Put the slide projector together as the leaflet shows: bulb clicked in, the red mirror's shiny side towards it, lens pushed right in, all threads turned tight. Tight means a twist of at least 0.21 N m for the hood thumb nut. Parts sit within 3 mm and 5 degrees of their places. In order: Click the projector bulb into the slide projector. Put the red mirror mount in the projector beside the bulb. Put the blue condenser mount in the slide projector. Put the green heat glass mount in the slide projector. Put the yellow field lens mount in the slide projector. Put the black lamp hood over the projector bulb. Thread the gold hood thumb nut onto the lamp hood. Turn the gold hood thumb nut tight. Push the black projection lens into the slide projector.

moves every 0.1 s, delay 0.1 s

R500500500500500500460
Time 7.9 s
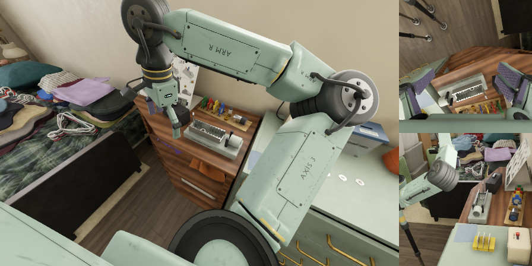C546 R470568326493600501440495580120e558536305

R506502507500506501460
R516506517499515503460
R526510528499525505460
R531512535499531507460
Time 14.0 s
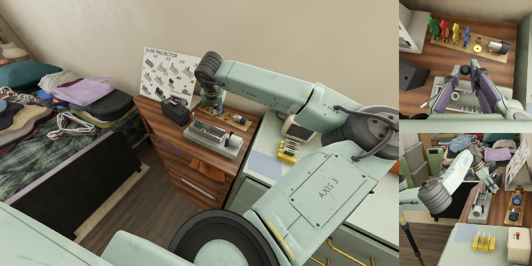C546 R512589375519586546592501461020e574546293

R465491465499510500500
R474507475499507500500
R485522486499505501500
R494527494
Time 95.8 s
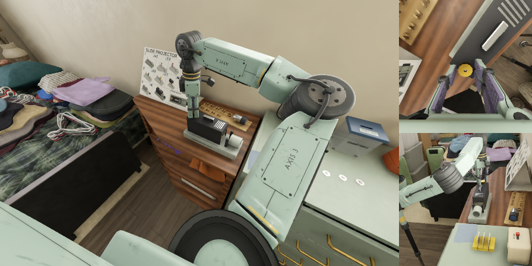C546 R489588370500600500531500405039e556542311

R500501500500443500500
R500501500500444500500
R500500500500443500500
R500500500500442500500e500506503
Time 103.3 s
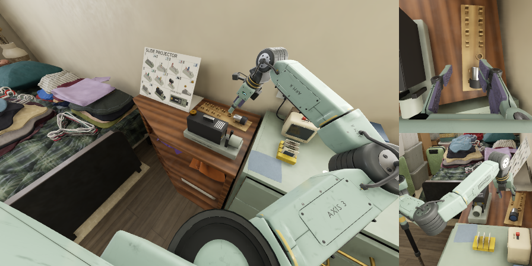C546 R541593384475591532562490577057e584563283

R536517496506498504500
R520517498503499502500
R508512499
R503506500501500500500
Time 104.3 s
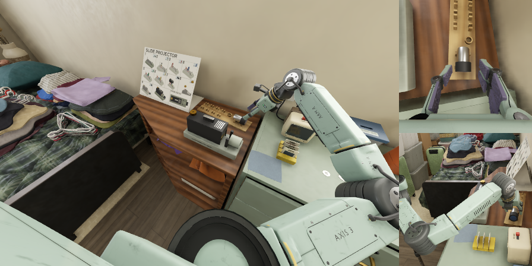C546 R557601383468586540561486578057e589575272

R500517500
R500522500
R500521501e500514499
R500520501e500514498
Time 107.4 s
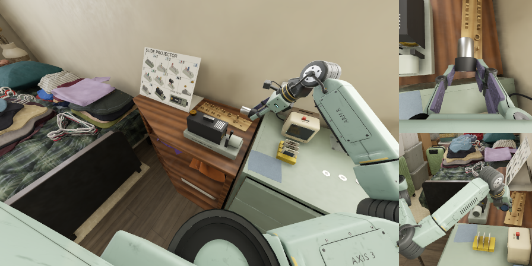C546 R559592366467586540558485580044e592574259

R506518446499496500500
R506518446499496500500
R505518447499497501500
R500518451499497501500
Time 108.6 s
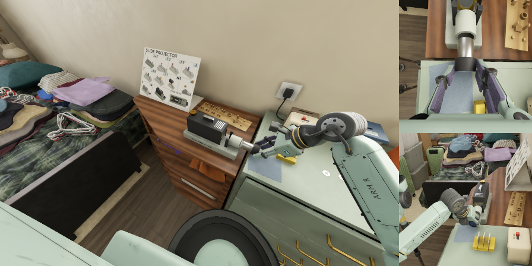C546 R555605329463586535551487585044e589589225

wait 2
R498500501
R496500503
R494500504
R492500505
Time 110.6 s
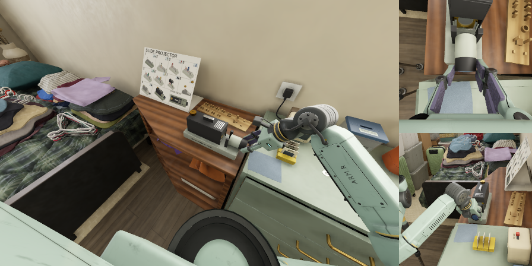C546 R544605336463586535551487585044e591587234

hold
hold
hold
hold
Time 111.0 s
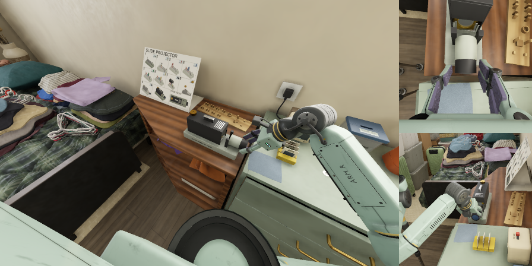C546 R544605336463586535551487585057e591587234

R503495498
R507487496
R512478493
R514472492
R515470491
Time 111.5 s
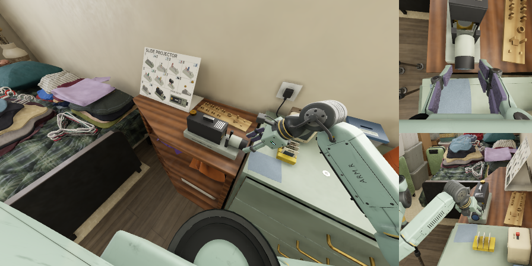C546 R547600334463586536551487585057e591584233

R515470491
R514473492
R511477493
R507485495
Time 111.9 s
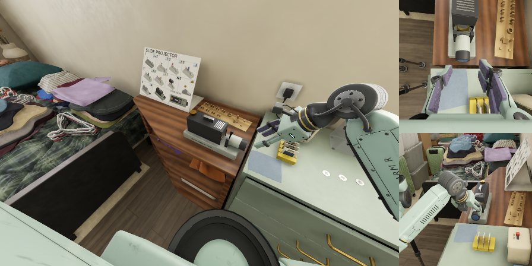C546 R553588331463586536551486585057e591578231

hold
R501499500
hold
hold
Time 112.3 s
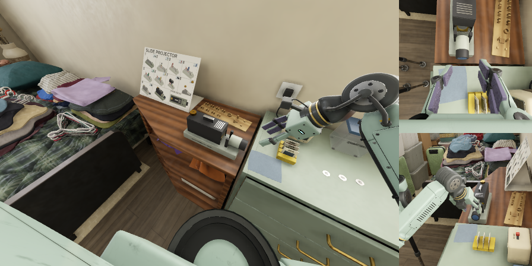C546 R555584329463586536551487585057e591577230

hold
hold
hold
hold
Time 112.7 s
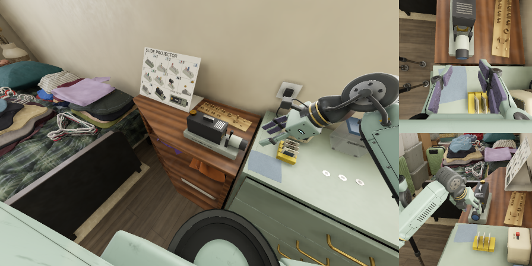C546 R555584329463586535551487585057e591577230

hold
hold
hold
hold
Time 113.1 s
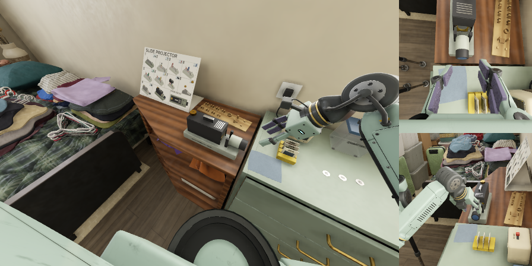C546 R555584329463586535551487585057e591577230

done
